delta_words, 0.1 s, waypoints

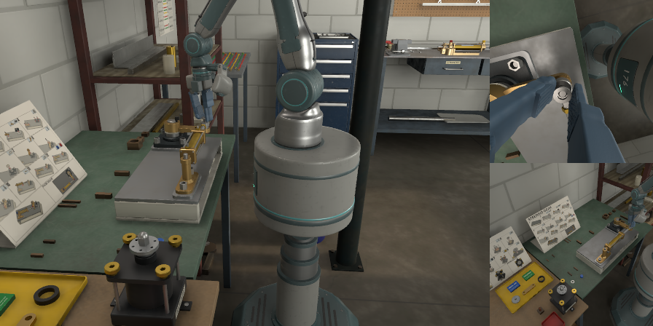R -131 443 1371, 9 99 -5, 81 -10 -57, 23. Base. Camera 1441, 0 41 91, 100 0 0

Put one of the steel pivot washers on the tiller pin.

R down 6 tipaway 0 close 23 B500501500
